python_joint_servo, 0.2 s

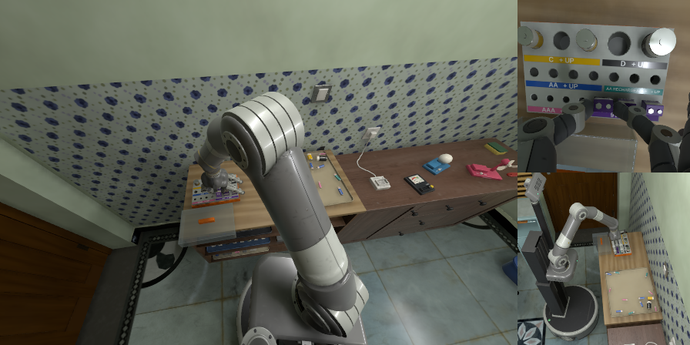R joints -47 32 -2 108 -9 36 111, 465 394 932, 13 10 -99, 26 -96 -6, 23, tips 0 -25 176, 30 115 166, 0 21 178, -30 116 165. Torso joints 788. Base. Camera 17 161 1651, 62 4 -78, 7 -100 0
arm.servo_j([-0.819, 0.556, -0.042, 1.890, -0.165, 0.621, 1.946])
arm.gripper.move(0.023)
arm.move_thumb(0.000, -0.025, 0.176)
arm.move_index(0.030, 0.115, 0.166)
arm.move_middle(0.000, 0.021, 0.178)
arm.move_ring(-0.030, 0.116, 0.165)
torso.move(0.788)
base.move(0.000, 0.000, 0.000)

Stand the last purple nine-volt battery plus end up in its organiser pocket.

arm.servo_j([-0.978, 0.541, -0.161, 1.952, -0.242, 0.518, 2.120])
arm.gripper.move(0.008)
arm.move_thumb(0.000, -0.022, 0.176)
arm.move_index(0.030, 0.119, 0.162)
arm.move_middle(0.000, 0.018, 0.176)
arm.move_ring(-0.030, 0.117, 0.164)
